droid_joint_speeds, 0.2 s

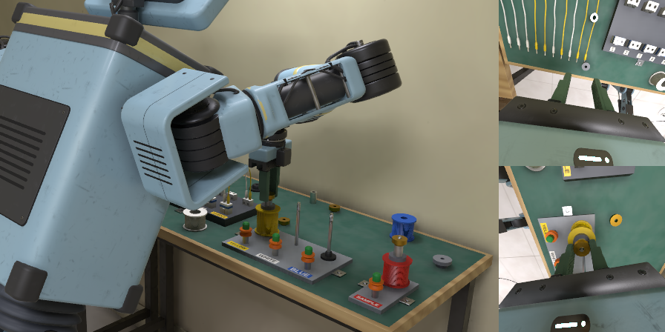R joints 136 24 -117 113 -81 66 163, 436 -87 110, 0 0 -100, 99 17 1, 29. L joints 131 82 -100 132 94 -92 50, 360 365 161, -1 0 -100, 0 -100 0, 39. Torso joints 395. Base. Camera -593 -968 605, 70 64 -30, 68 -73 3

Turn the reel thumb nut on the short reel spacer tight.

[0.00, 0.00, 0.00, 0.00, 0.00, 0.00, -0.02, 0.60, 0.00, 0.00, 0.00, 0.00, 0.00, 0.00, 0.00, 0.64, 0.000, 0.000, 0.000, 0.00]
